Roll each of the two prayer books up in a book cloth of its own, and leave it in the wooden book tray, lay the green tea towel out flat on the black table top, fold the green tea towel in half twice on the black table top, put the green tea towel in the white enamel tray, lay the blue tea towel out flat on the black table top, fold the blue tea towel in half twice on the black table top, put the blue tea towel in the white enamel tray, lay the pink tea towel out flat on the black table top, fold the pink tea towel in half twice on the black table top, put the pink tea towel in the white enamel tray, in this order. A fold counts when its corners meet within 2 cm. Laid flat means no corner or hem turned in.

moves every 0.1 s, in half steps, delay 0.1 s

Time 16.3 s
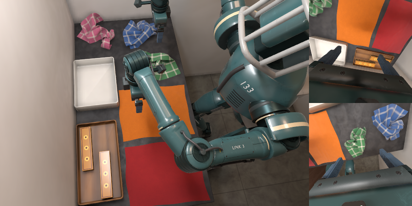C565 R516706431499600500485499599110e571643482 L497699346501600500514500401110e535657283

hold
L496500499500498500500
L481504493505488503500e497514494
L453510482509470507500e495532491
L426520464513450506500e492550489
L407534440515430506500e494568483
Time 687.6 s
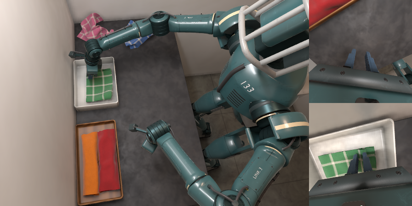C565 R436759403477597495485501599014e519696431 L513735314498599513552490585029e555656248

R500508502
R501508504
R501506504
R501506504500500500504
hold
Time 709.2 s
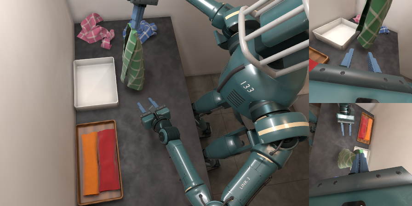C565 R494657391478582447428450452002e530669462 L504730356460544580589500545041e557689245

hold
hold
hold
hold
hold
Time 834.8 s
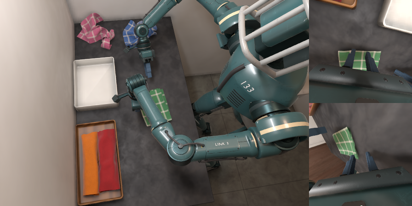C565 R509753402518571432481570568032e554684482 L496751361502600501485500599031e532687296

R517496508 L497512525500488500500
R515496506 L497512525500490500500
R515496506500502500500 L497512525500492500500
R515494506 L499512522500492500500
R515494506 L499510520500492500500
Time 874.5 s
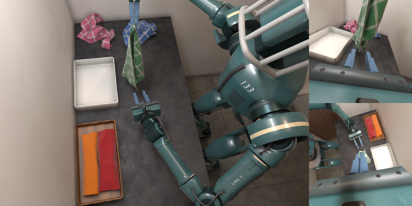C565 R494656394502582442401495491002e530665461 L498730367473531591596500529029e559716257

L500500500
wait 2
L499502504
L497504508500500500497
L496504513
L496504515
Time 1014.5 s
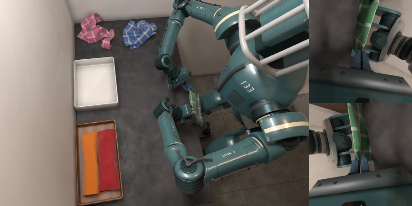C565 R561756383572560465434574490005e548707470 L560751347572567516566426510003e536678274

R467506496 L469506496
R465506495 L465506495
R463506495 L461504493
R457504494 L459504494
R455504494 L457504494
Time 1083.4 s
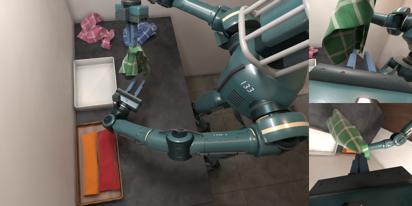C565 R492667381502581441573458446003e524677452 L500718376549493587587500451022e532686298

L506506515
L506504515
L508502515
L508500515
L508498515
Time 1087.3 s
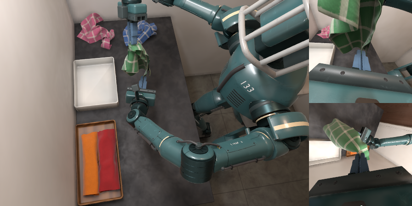C565 R492667383503580440552447432003e525677455 L503715375502532595600501497002e538654276

R499502506499514490500 L496494482490474503500
R499502504499514492500e508494513 L497494480492476503500
R501502504501512492500 L497492480492478501500
R501502506501512490500 L495492480492480501500
R499504508499512490500 L496492482492482501500
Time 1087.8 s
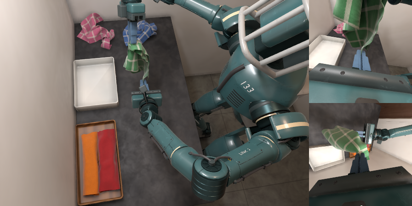C565 R492668385502580440539444427003e527677457 L502714370484539591599504516002e544651267

R497506508499514490500 L495492480492482501500
R497506508501514490500 L495492480490482501500
R497508508500514488500 L495492478488482502500
R497510510498514488500 L495490478488482502500
R497512510498514488500 L495490478488482502500
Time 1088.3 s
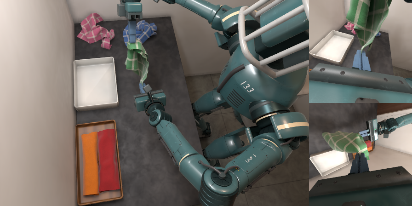C565 R491670387503579438524440424003e528678460 L501712364468547582594507532002e548650260

R497510508498514488500 L495490478488482502500
R497512508500514488500 L495490478488482500500
R497512510500516488500 L495490480488482498500
R497512508498516488500 L497488480489484495500
R499512506498516488500 L497488480491484495500
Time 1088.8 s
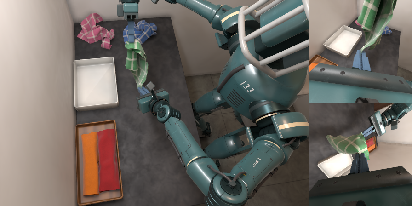C565 R490673390503578437504437422003e530680462 L500708358456557569588511547002e552646258

R499512506500516488500 L497488480493484493500
R499512506500516488500 L498486482494484489500
R499514504498516488500 L498484484496486486500
R501514504498516486500 L498484484496484484500e516458514
R501514504498516486500 L498482482498482484500e515472506
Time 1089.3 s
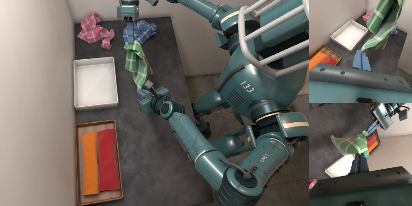C565 R490677391503577436485437424003e532681464 L499705353453566559580503560002e556636260

R500516502498516486500 L498478482498482484500e514478502
R500518502498516484500 L496474482498482484500
R498516502498518484500 L496474484500480482500
R498516502498518484500 L498474484502478482500
R500518502500516486500 L500472484502478484500
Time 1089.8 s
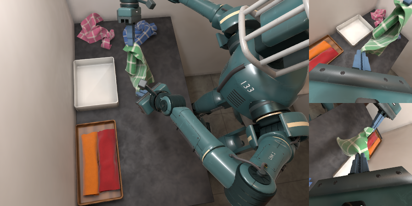C565 R490682392503575434464440429003e535683467 L498698349454573550567491574002e559631260

R500516502500516486500 L500472484502478486500
R500514502498516486500 L500472486504478485500
R500514502498516486500 L500472488506478487500
R500514500498514486510 L500474488506480487500
R500510500498512488504 L500474488508480487500
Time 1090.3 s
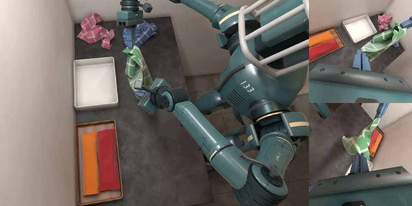C565 R490685392503574433448444435006e537685469 L498691345454577545551481584002e563628259

R500510500498512488511 L500474486510478486500
R502508498499512490500 L502472486512478484500
R502508498501512490514 L502472488514476482500
R500506498501510490500 L502472488514476482500
R500506500499510490503 L502470488514476482500
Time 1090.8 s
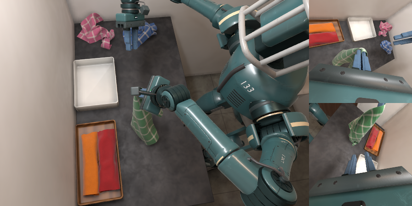C565 R490687391504573432435450443028e538686469 L499683341457579544526464590002e566627257

R500508502498512488500 L500470488513476480500
R501508506498514488500 L500470488513476480500
R499510510498516486500 L502472488511476480500e512488502
R500508512496516486504 L502472488511476480500
R500508516496516486500 L501472490511476480500
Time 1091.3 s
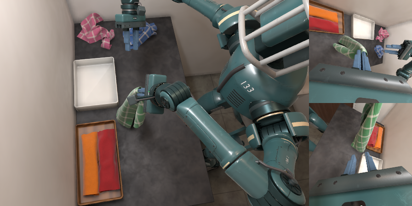C565 R490690394503571430422458454032e540686472 L499675338462581544497451587002e569625257

R498510518496516486500 L501474490511478480500
R499510520496516484500 L503476492510480483500
R501508520496516486500 L503478492508482485500
R500508518498514488500 L501482492508484487500
R500506516498512488503 L499484494507484489500
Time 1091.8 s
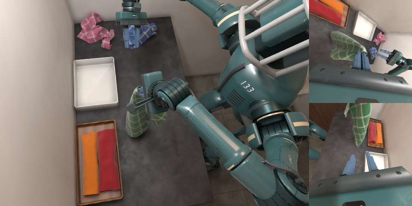C565 R490692399502569427411467467032e545687476 L500668336466582545474446580002e571624257

R500506514497510490500 L501486494505488489500
R499504510497506494500 L501490496503492492500
R499502506 L500494498
L500498500500498500500
hold
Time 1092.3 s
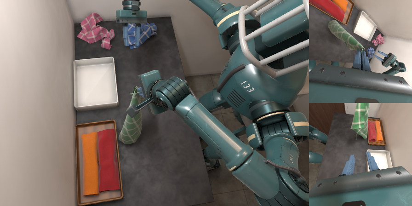C565 R490693401501568426409470471035e547687477 L500667335467583545467445577002e571623257

R502500500
hold
hold
hold
hold
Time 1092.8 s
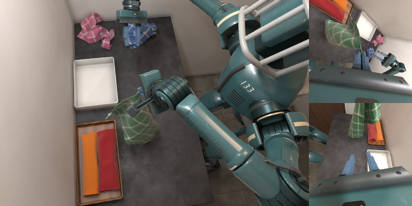C565 R490693401501568426409470471035e547687477 L500667335467583545467445577002e571623257

hold
hold
hold
R501504496500502498500 L500498498502496498500
R503510492497504496500 L501498496503494495500
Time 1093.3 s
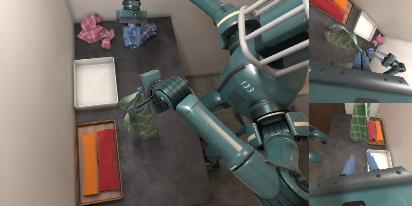C565 R490693400501567426409471472035e547687477 L500666335467583545465445576002e572623257

R503514490497504496500 L501496496505492493500
R502514488497504496500e507498505 L501494496505490491500
R504518485497504496500 L501494496505490491500
R506518483495506497500 L501494494507488491500
R506520483495506495500 L501494494507486491500
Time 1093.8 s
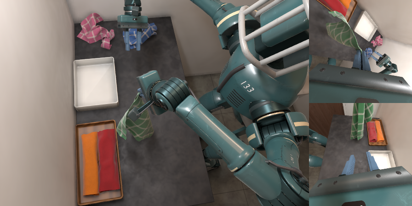C565 R491698396500565424406474477035e549688478 L500665333469583546454444569002e572623257

R506520483495506495500 L503492494507486489500
R507522481495506495500 L503492494507486489500
R507524479495506495500 L503492492507484489500
R507526477493508495500 L503490492508484487500
R507526477493508493500 L503490494508484487500
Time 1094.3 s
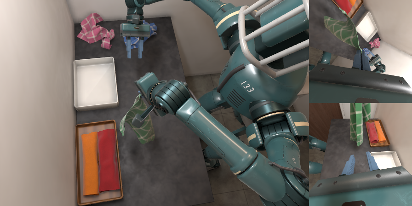C565 R493704391499561421404478484035e550690479 L501663332472583548438446558002e574622256

R507526479495506493500 L503492494508484485500
R507526477495506493500 L503492492506482485500
R509528475493508493500 L503492492506482487500
R509528477493508493500 L503490492508482487500
R507528477493508493500 L503488492508482485500
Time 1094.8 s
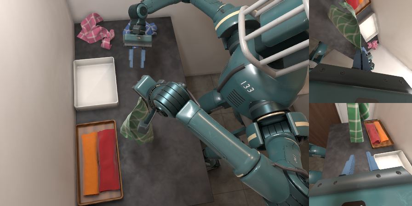C565 R495712384498556418402484492035e551693478 L502660329475583549423452542002e575622256

R507528477493506493500 L503490492508482485500
R507526477493506493500 L503492494506484485500e509492505
R509526477495506493500 L503492492506484487500
R509526477495506493500 L503490494506484487500
R507526479495506493500 L503492492506482487500
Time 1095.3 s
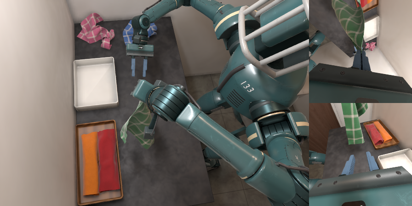C565 R497719378497552415401490498035e552697477 L503658328478583550413460528002e576620257

R505524479495506493500 L503492492506484487500e499504496
R505522481493506495500 L503492494504486487500e495510491
R505520481493504495500 L501492494504486487500
R508520483495504495500 L503494494505486489500
R506518483497504494500 L503494495505488489500
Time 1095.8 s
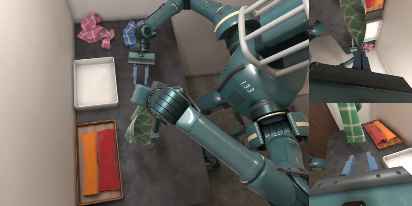C565 R498725373496548412400496503035e552701476 L503656326480583551406469513002e576621256

R506518485497504494500 L503494495505490489500
R504516487495504495500 L501494496503490492500
R503512490 L501496496503492494500
R503510492498502498500 L502496498501494496500
R503510492498502498500 L499498496501494496500
